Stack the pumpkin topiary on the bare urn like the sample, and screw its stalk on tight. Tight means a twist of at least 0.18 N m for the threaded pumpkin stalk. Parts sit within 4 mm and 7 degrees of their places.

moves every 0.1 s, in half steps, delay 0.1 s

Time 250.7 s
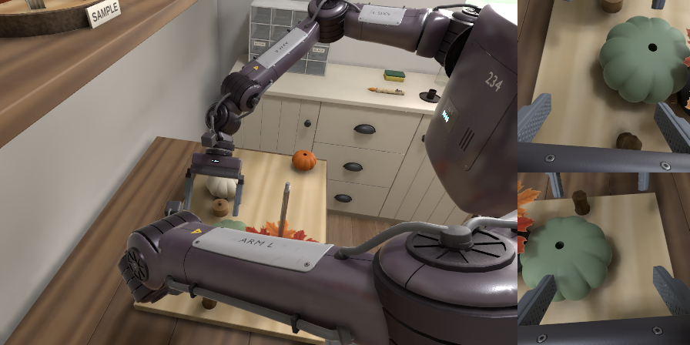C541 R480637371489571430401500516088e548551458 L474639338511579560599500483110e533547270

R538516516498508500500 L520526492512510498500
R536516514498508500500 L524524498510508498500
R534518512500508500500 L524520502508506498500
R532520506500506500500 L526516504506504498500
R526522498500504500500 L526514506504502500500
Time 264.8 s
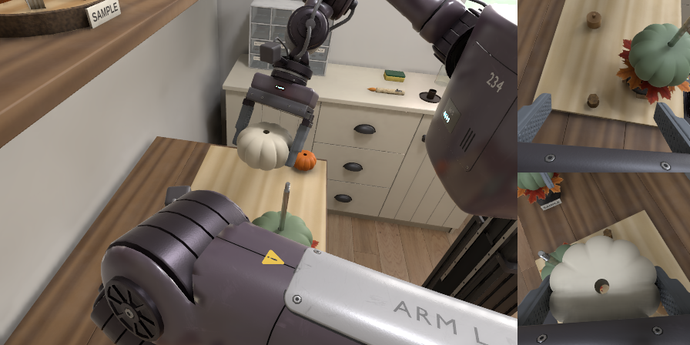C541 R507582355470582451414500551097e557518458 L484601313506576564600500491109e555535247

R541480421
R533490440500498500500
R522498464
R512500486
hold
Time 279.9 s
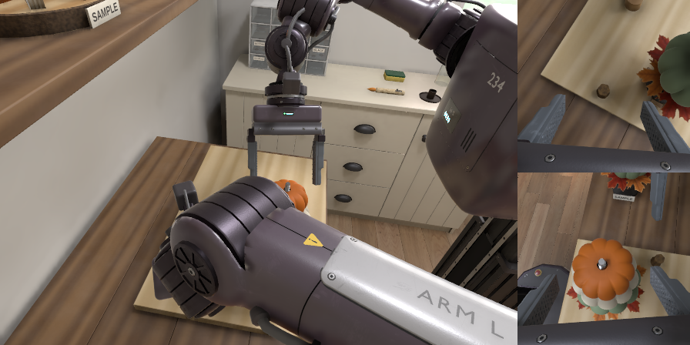C541 R515589348504582442400500493097e550529455 L482610317486587548595499530073e557538245

R471514564496516500500 L496552520474436486500e443490549
R467526564494518500500 L498552520478436482500e437496559
R465528562494520500500 L500552520480436480500e433500571
R467530562496520500500 L502554520482436478500
R469530562496520500500 L506556520486436476500
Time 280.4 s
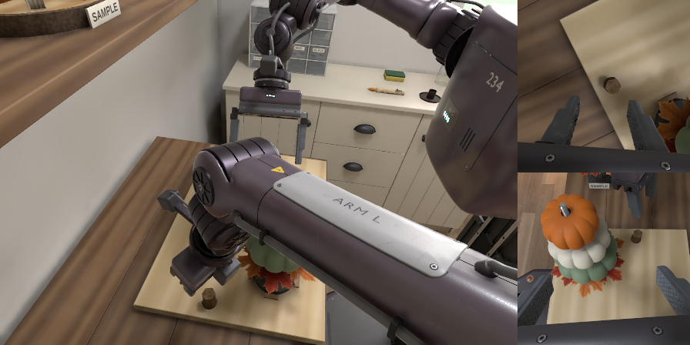C541 R505593367494579439401500510110e559535469 L481627323483598512556500583050e539538263

R469528560496518502500e526516530 L506562522490438474500
R471526556496516502500 L506564520492444476500
R477518542496514502500 L506554514496464484500
R488512526498508500500 L504538506498484494500
R496504510500504500500 L504518500
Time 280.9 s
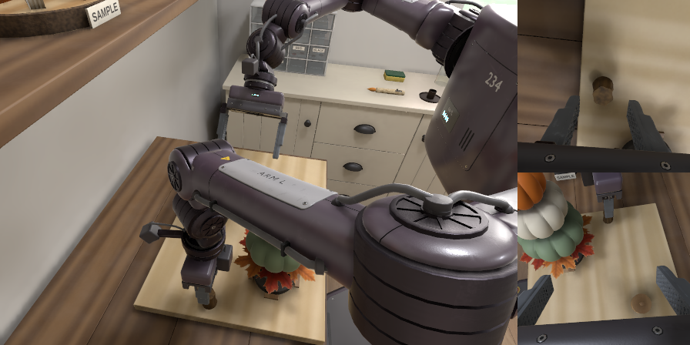C541 R497600382484576438403500525110e565539476 L481643328500600500512500599050e529546279

hold
L502498498
hold
hold
hold
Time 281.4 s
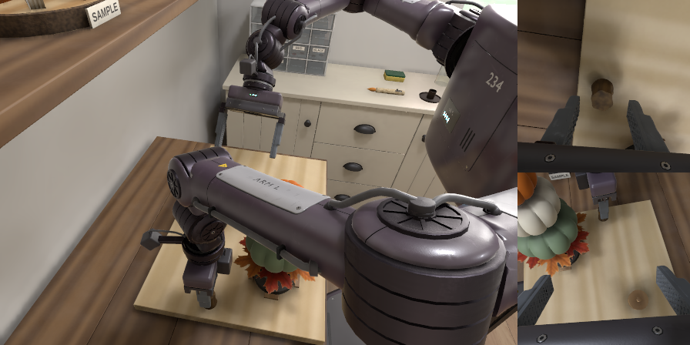C541 R496601382483577438404500526110e565539476 L481644328500600500511500599050e529546279

R502498498
R502496496
hold
hold
hold
L502504498
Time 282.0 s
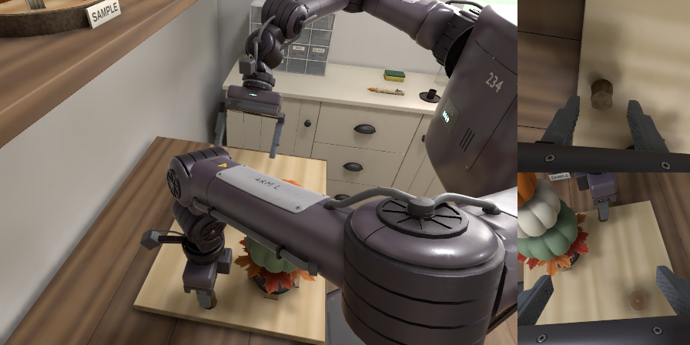C541 R496600382483577438404500526110e565539476 L481644328500600500511500599050e529546279

L502510496
L502520496
L500526496
L500530498
L502528500
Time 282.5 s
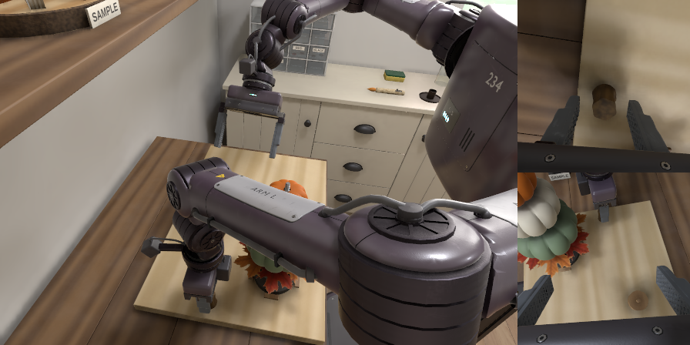C541 R496600382483577438404500526110e565539476 L481649327500600500511500599050e529549279

L504520500
L502510500
L502504500
hold
hold
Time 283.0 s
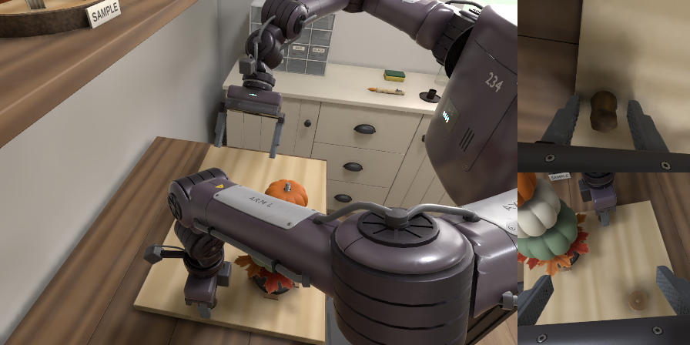C541 R496600382483577438404500526110e565539476 L481654327500600500511500599050e529551280

L502500498500500500462
hold
L504498500
hold
hold
hold
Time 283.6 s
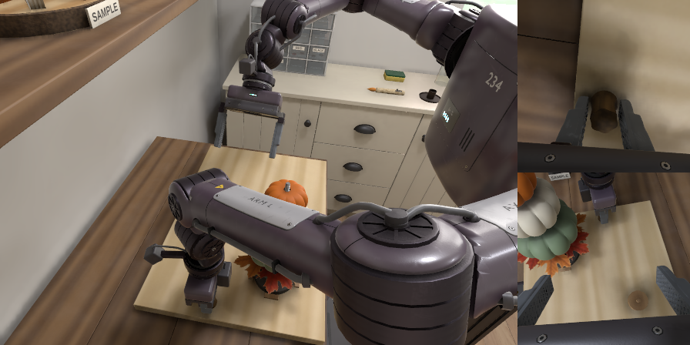C541 R496600382483577438404500526110e565539476 L481654327500600500511500599025e529551280

hold
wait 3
L502484500500494500500
L502464500500484500500
L506434500500466500500
L510412502500450500500e506454488
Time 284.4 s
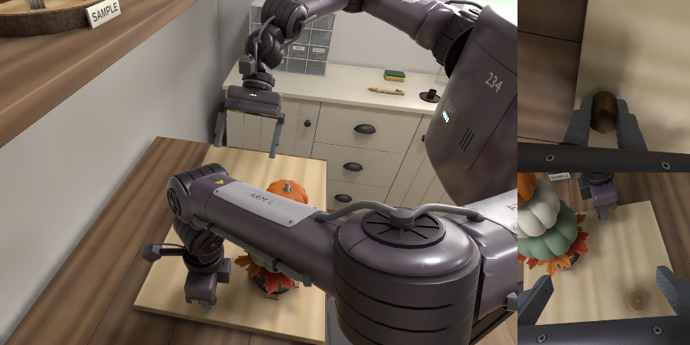C541 R496600382483577438404500526110e565539476 L481648327500600500502500600023e530548278

L514408504500436500500e506434498
L518414506500428500500e508434500
L520422508500426500500e508442504
R502500500 L520430508500426498500e510446506
L522436508500424498500e510450510
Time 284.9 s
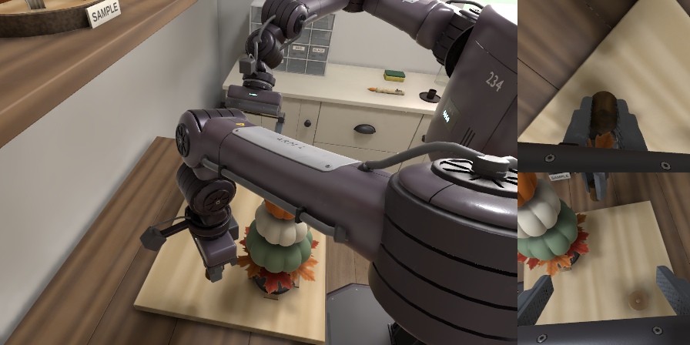C541 R496600382483577438404500526110e565538476 L485627329499600500448500585023e532534276

L522436510500424500500e514450506
L524438510500424500500e514456506
L524442508500424498500e514458508
L524444510500426498500e516456510
L524446510500426500500e516458510
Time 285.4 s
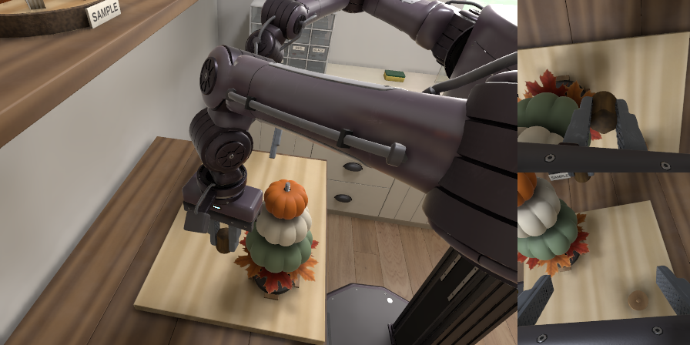C541 R496600382483577438403500526110e565539476 L491608332500600500402500522023e538518277

L524448510500424500500e516464508
L526446510500424500500e518464510
L526446510500424500500e520464510
L528446510500424500500e520464510
L528448512500426498500e522462512
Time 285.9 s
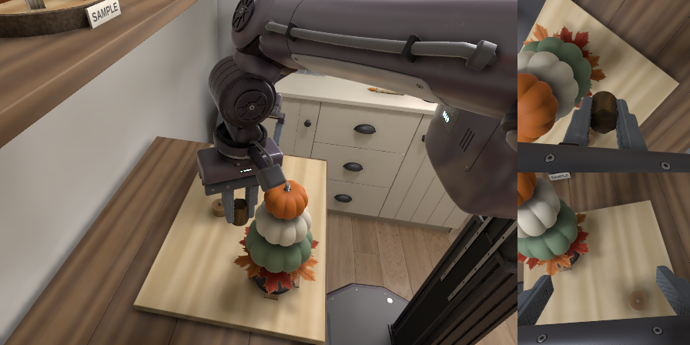C541 R496600382483577438404500526110e565539476 L497593335500600500413500451023e544507277

L530446512500426498500e526460514
L534446514500424500500e528464512
L538444516500424500500e532462512
L546444521500430500500e528470508
L554448523500438500500e524474506
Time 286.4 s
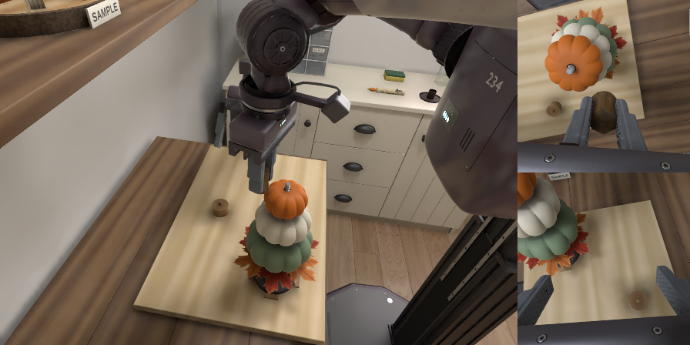C541 R496600382483577438403500526110e565539476 L506578339500600500466500406023e553496279

L548466519500462500500e524476506
L536482514500486498500e516486506
L520494508502496498500e504496504
Le498500502
L500500498500500500500
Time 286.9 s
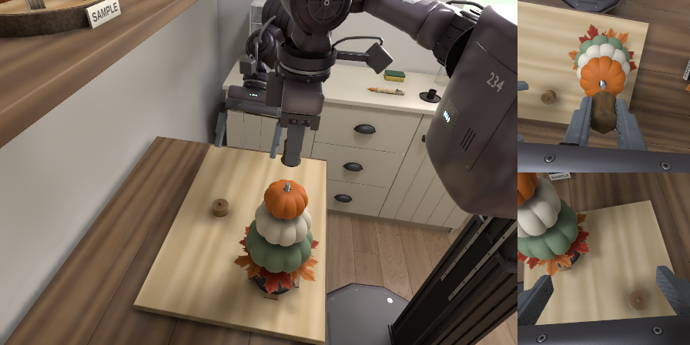C541 R496600382483577438404500526110e565539476 L515572343500600500490500401023e557493280

hold
L504500498
L506510498
L504522498
L502530498
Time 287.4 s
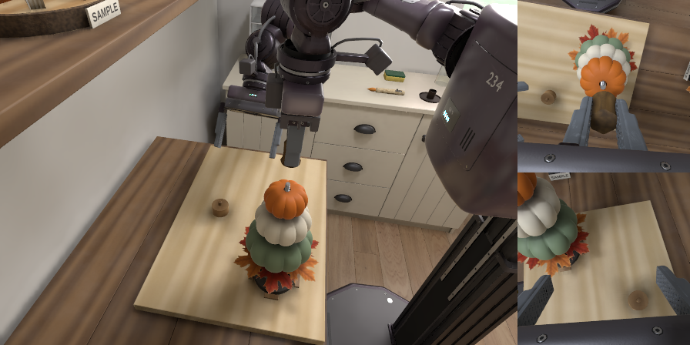C541 R496600382483577438404500526110e565539476 L515574343500600500489500401023e556494279

L502534500
L502536500
L504530498
L504524498
L504522500500506500500
